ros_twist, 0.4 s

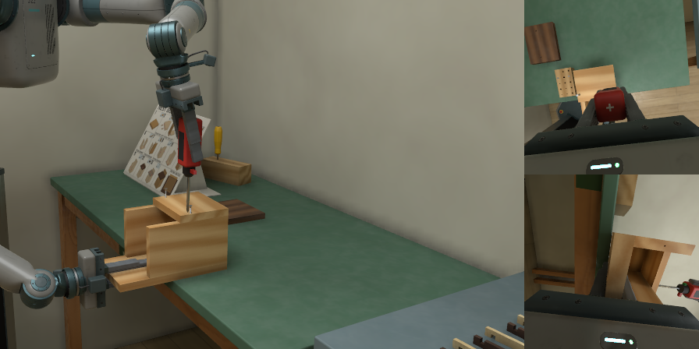R 446 -196 10, 80 60 0, 1 -1 100, 18. L 546 -204 295, 17 16 -97, 61 -79 -2, 42. Base. Camera 813 -1563 599, -8 97 -25, 100 9 3

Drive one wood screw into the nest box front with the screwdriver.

right_twist: {linear: {x: 0.002, y: -0.001, z: -0.001}, angular: {x: 0.00, y: 0.00, z: 0.00}}
right_gripper: {position: 0.000}
left_twist: {linear: {x: 0.003, y: -0.002, z: 0.086}, angular: {x: 0.00, y: 0.00, z: 0.00}}
left_gripper: {position: 0.031}
cmd_vel: {linear: {x: 0.001, y: -0.001}, angular: {z: 0.000}}
